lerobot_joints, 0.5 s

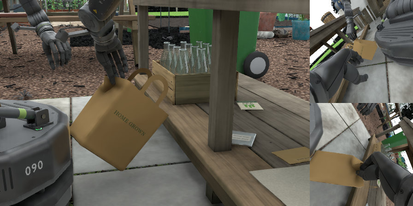R joints 1 59 -40 127 158 37 -146, 327 -229 333, 22 -21 -95, 71 71 0, 0, tips 20 40 125, 17 52 126, 5 41 122, -12 47 122, -28 49 109. L joints 107 31 -146 84 15 40 29, 427 117 329, -12 -32 -94, 32 89 -34, 44, tips 15 -17 124, 21 -76 125, 4 -76 125, -12 -77 122, -28 -78 109. Torso joints 9. Camera -448 -853 550, 81 51 -28, 53 -85 -1
{"right_j1.pos": 1.3, "right_j2.pos": 59.0, "right_j3.pos": -40.3, "right_j4.pos": 126.7, "right_j5.pos": 157.5, "right_j6.pos": 37.3, "right_j7.pos": -146.3, "right_grip.pos": 0, "right_thumb_x.pos": 19.6, "right_thumb_y.pos": 39.7, "right_thumb_z.pos": 124.9, "right_index_x.pos": 16.6, "right_index_y.pos": 52.2, "right_index_z.pos": 125.8, "right_middle_x.pos": 4.9, "right_middle_y.pos": 41.1, "right_middle_z.pos": 121.9, "right_ring_x.pos": -12.5, "right_ring_y.pos": 46.9, "right_ring_z.pos": 122.1, "right_little_x.pos": -28.0, "right_little_y.pos": 49.1, "right_little_z.pos": 109.4, "left_j1.pos": 107.0, "left_j2.pos": 30.8, "left_j3.pos": -146.5, "left_j4.pos": 83.8, "left_j5.pos": 15.1, "left_j6.pos": 39.9, "left_j7.pos": 28.6, "left_grip.pos": 46, "left_thumb_x.pos": 14.8, "left_thumb_y.pos": -17.1, "left_thumb_z.pos": 124.2, "left_index_x.pos": 21.0, "left_index_y.pos": -75.9, "left_index_z.pos": 125.4, "left_middle_x.pos": 4.1, "left_middle_y.pos": -76.4, "left_middle_z.pos": 125.3, "left_ring_x.pos": -12.4, "left_ring_y.pos": -77.0, "left_ring_z.pos": 121.7, "left_little_x.pos": -27.5, "left_little_y.pos": -78.5, "left_little_z.pos": 109.3, "t1.pos": 9.3}

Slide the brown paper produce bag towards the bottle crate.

{"right_j1.pos": 24.2, "right_j2.pos": 68.3, "right_j3.pos": -64.2, "right_j4.pos": 117.9, "right_j5.pos": 163.4, "right_j6.pos": 22.9, "right_j7.pos": -127.1, "right_grip.pos": 0, "right_thumb_x.pos": 17.6, "right_thumb_y.pos": 62.8, "right_thumb_z.pos": 115.2, "right_index_x.pos": 19.2, "right_index_y.pos": 36.3, "right_index_z.pos": 119.9, "right_middle_x.pos": 4.9, "right_middle_y.pos": 41.2, "right_middle_z.pos": 122.4, "right_ring_x.pos": -12.4, "right_ring_y.pos": 47.6, "right_ring_z.pos": 122.0, "right_little_x.pos": -27.6, "right_little_y.pos": 49.7, "right_little_z.pos": 109.4, "left_j1.pos": 107.5, "left_j2.pos": 31.0, "left_j3.pos": -146.5, "left_j4.pos": 84.3, "left_j5.pos": 15.1, "left_j6.pos": 39.6, "left_j7.pos": 28.6, "left_grip.pos": 46, "left_thumb_x.pos": 14.9, "left_thumb_y.pos": -16.6, "left_thumb_z.pos": 124.4, "left_index_x.pos": 20.9, "left_index_y.pos": -75.7, "left_index_z.pos": 125.6, "left_middle_x.pos": 4.1, "left_middle_y.pos": -76.3, "left_middle_z.pos": 125.3, "left_ring_x.pos": -12.4, "left_ring_y.pos": -76.8, "left_ring_z.pos": 121.6, "left_little_x.pos": -27.5, "left_little_y.pos": -78.4, "left_little_z.pos": 109.3, "t1.pos": 8.2}
